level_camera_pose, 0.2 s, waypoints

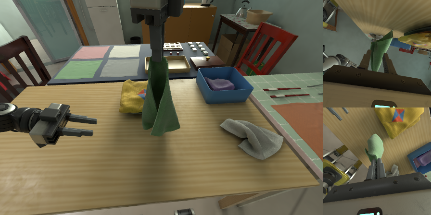R -9 126 290, 0 100 4, 30 -3 95, 3. L -218 325 234, 95 31 8, -8 1 100, 34. Base. Head -6 46. Camera 1233, 0 72 70, 100 0 0
R498531322500600504530497595003 L446581309595531508492501600034 B500500500 E500500

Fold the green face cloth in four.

R498531323500600503530497595000
